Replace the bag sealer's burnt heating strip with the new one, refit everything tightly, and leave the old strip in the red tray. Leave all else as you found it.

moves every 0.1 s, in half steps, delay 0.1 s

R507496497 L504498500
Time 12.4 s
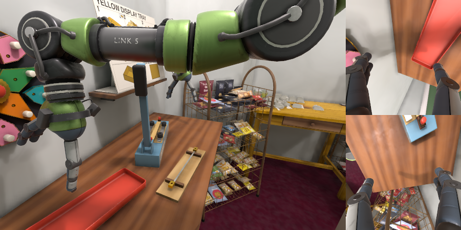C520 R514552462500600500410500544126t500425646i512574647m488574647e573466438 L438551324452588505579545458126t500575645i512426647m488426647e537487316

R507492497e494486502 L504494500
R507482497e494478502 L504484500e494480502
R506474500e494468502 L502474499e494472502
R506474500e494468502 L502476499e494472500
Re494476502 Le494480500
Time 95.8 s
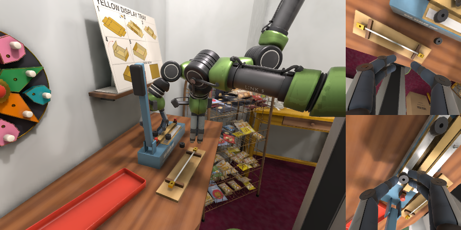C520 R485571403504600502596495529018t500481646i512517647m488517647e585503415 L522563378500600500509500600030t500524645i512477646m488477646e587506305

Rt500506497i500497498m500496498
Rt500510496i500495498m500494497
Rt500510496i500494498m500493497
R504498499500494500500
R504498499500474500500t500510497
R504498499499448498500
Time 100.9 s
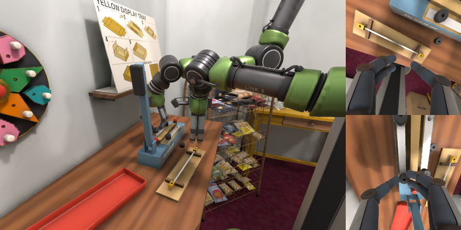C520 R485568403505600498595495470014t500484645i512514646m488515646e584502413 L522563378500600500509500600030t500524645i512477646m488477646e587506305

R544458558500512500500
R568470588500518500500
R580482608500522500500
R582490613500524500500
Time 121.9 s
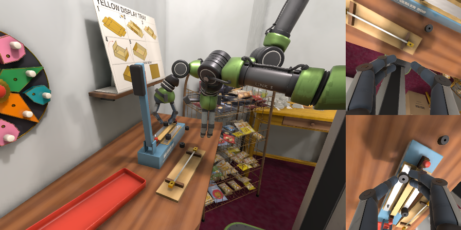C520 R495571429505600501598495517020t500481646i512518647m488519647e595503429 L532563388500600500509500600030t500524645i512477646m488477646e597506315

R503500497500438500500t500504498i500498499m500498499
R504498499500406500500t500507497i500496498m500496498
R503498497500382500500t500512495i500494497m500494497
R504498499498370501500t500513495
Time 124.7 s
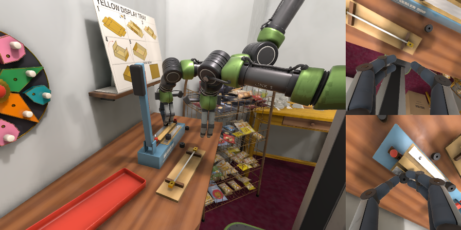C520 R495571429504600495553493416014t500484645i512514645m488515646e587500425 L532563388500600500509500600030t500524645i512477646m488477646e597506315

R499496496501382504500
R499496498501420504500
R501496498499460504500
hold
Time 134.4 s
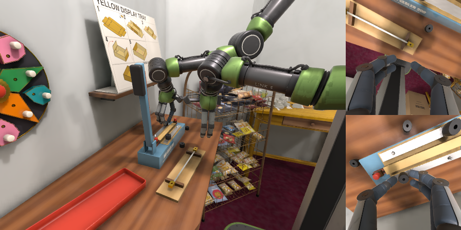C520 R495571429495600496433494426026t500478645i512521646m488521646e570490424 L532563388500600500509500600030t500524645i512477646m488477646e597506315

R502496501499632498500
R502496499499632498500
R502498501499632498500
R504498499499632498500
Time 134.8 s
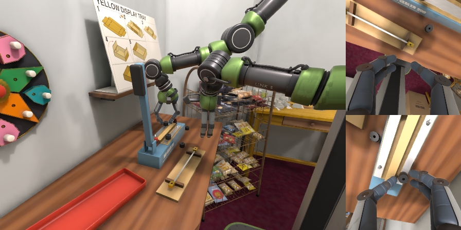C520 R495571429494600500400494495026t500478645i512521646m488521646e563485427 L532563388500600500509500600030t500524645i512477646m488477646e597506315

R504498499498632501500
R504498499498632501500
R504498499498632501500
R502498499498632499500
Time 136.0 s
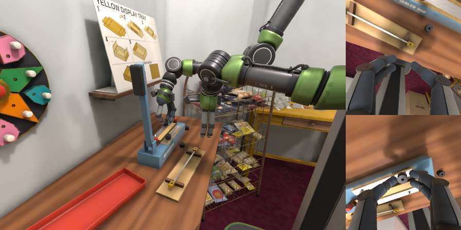C520 R495571429505600504566494575026t500478645i512521646m488521646e588500432 L532563388500600500509500600030t500524645i512477646m488477646e597506315

R500498500499622502500
R499498498499588504500
R499498498499548504500
hold
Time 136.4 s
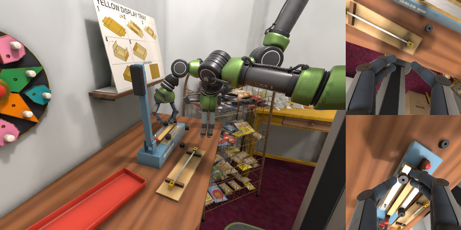C520 R495571429505600501598495520026t500478645i512521646m488521646e595503429 L532563388500600500509500600030t500524645i512477646m488477646e597506315

hold
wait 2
Rt500504500i500496500m500496500
R500500500500496500500
R500500500500476500500i500496500m500496500
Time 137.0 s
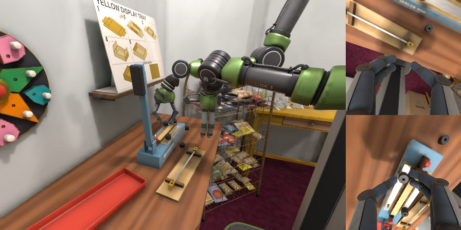C520 R495571429504600501599496517023t500480645i512519646m488520646e596503429 L532563388500600500509500600030t500524645i512477646m488477646e597506315

R502500499499448498500i500495500m500496500
R504498499501414498500t500498500m500496500
R503498497500388500500t500501500i500499500m500499500
R503498497500372500500t500505499i500498499m500498499
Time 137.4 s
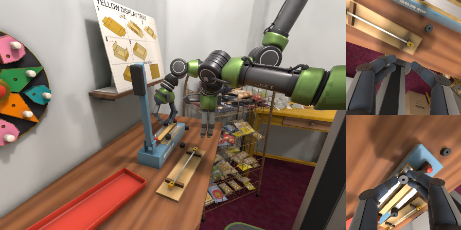C520 R495571429505600503587494548018t500480645i512515646m488515646e594502430 L532563388500600500509500600030t500524645i512477646m488477646e597506315

R501498498498366501500t500510497i500496498m500496498
R501498498498364501500t500511496i500494497m500494497
R502498499498364501500m500495498
R504496499498362501500t500510497i500493498m500494499
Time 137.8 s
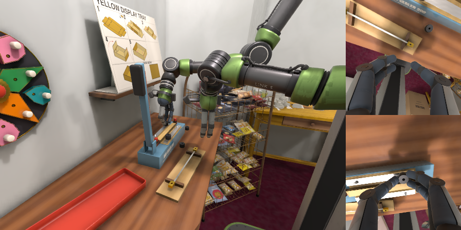C520 R495572429502600506528494596014t500483645i512514646m488514645e585499432 L532563388500600500509500600030t500524645i512477646m488477646e597506315

R504496499498362501500
R504496501500364500500m500494498
R502496501500364500500
R502496501499364498500
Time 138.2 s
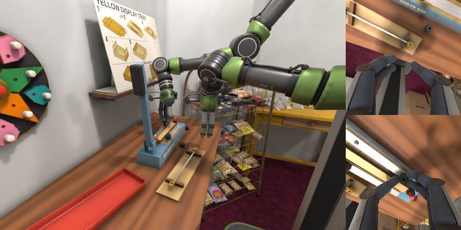C520 R495571429496600505450494586014t500483645i512514646m488514646e573492433 L532563388500600500509500600030t500524645i512477646m488477646e597506315

R502496501501364498500
R502496501501364498500
R502496501502364499500
R502496501500364500500
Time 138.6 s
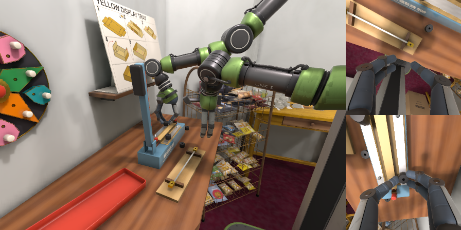C520 R495571429494600501403494524014t500483645i512514646m488514646e563485430 L532563388500600500509500600030t500524645i512477646m488477646e597506315

R502496501500364500500
R502496501502364499500
R502496501502364499500
R502496501502364499500
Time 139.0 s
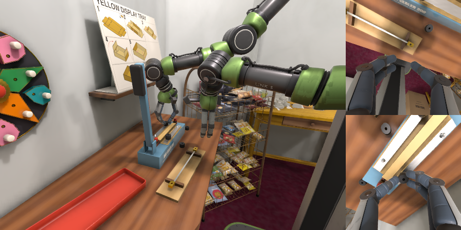C520 R495571429495600497416494447014t500483645i512514646m488514646e564486426 L532563388500600500509500600030t500524645i512477646m488477646e597506315

R501496502502362499500
R501498502502362501500
R501496502502362501500
R502496499502364501500
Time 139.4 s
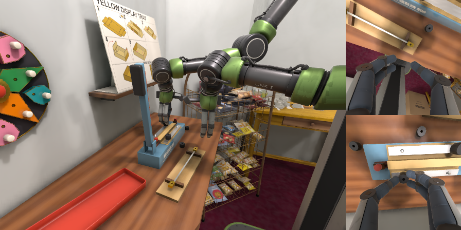C520 R495571429499600494481494402014t500483645i512514646m488514646e574493423 L532563388500600500509500600030t500524645i512477646m488477646e597506315

R500496500502364501500
R500498500501364502500
R502498499501364502500
R502496499501366502500
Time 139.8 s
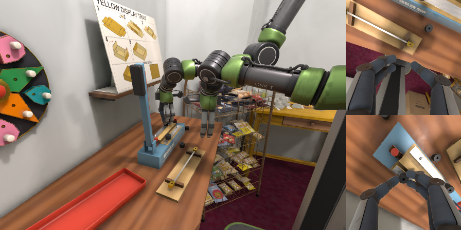C520 R495571429504600495557494418014t500483645i512514646m488514646e587500425 L532563388500600500509500600030t500524645i512477646m488477646e597506315

R502496499501374502500
R500494500501410502500
R500490500501450502500
R502482499
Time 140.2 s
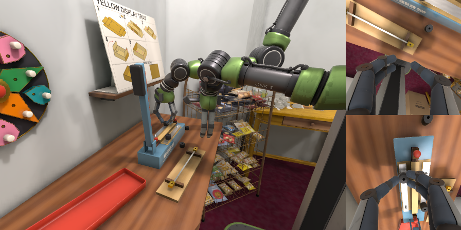C520 R495571429505600499595494471014t500483645i512514646m488514646e594502427 L532563388500600500509500600030t500524645i512477646m488477646e597506315

R502476499
R502476499i500491497m500493498
Ri500495498m500496499
Rt500503499i500497499m500497500
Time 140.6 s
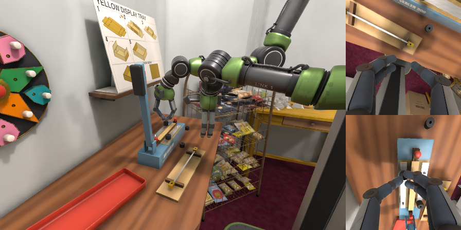C520 R495568429505600499597495475000t500492642i512508644m488509644e595503427 L532563388500600500509500600030t500524645i512477646m488477646e597506315

Rt500494504i500506503m500505503
hold
Rt500494503
hold
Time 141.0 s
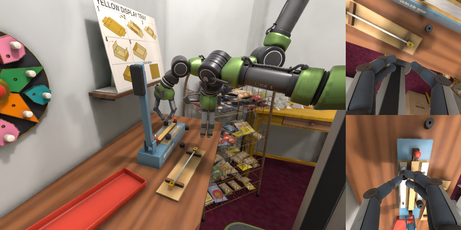C520 R495568429505600499597495475007t500487645i512512646m488512646e595503427 L532563388500600500509500600030t500524645i512477646m488477646e597506315

Rt500490500i500509500m500509500
R502498499i500509500m500509500
Ri500508500m500508500
hold
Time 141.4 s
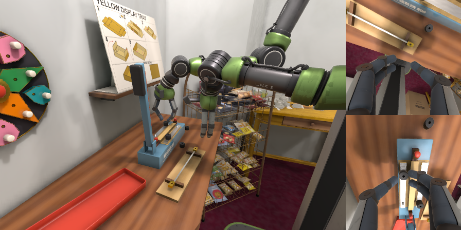C520 R495568429505600499597495475023t500479645i512519647m488519647e595503427 L532563388500600500509500600030t500524645i512477646m488477646e597506315

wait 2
R502494499
R502488499
R502480499
R502476499
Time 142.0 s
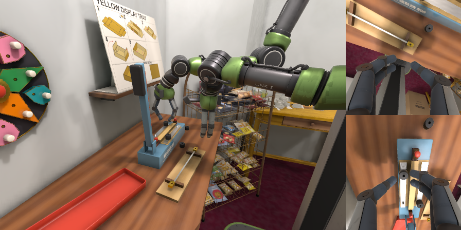C520 R495567429505600499597495475028t500477645i512522647m488522647e595503427 L532563388500600500509500600030t500524645i512477646m488477646e597506315

R502478499
hold
hold
hold
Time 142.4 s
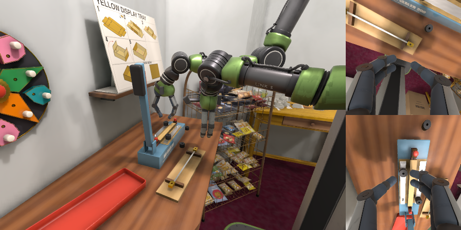C520 R495564429505600499597495475028t500477645i512522647m488522647e595503427 L532563388500600500509500600030t500524645i512477646m488477646e597506315

hold
hold
R499498498502520499500t500499500i500501500m500501500
R496498495502542501500
R491496492505568503500
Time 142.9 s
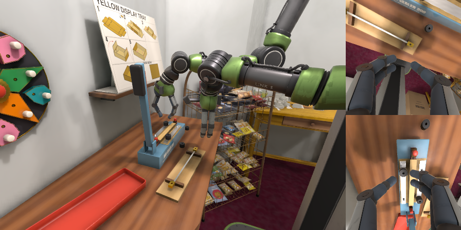C520 R494564429505600499595495469029t500477646i512522647m488522647e595503427 L532563388500600500509500600030t500524645i512477646m488477646e597506315

R488498489506588505500
R483496486508602506500
R481496485509608508500
R479496485507610510500
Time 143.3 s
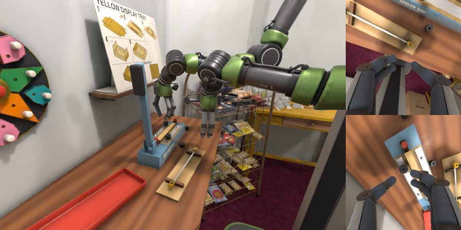C520 R492563427503600500568498427030t500476646i512523647m488523647e590501425 L532563388500600500509500600030t500524645i512477646m488477646e597506315

R479498485506610513500
R481498487505610515500
R481498487505610515500
R484498488502610514500
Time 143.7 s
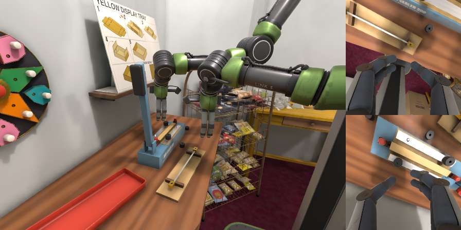C520 R488564424496600503509504400030t500476646i512523647m488523647e578495420 L532563388500600500509500600030t500524645i512477646m488477646e597506315

R486498488498610515500
R490496488496610516500
R493496490494610516500
R497496490494610516500
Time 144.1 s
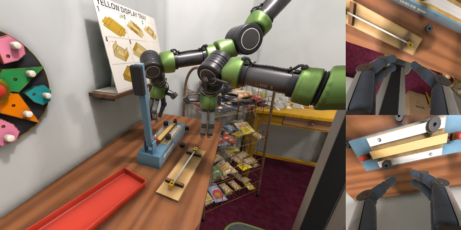C520 R486564422490599507447501415030t500476646i512523647m488523647e565486418 L532563388500600500509500600030t500524645i512477646m488477646e597506315

R500496492492610515500
R504496493490610515500
R507496494488610516500
R509496495486608515500
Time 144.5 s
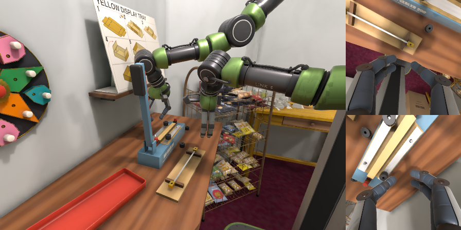C520 R485563420486599510407490465030t500476646i512523647m488523647e558480419 L532563388500600500509500600030t500524645i512477646m488477646e597506315

R512496499485608513500
R514496498483608513500
R516496499483610513500
R516496499483610511500
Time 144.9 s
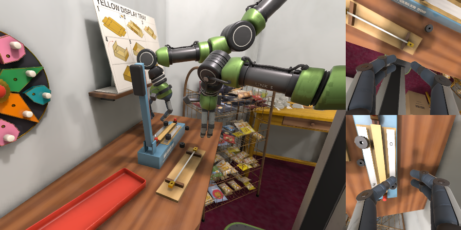C520 R486563420484598511406482529030t500476646i512523647m488523647e561483423 L532563388500600500509500600030t500524645i512477646m488477646e597506315

R519496501482608510500
R520498503481608508500
R521500506481608508500
R521500508481610506500
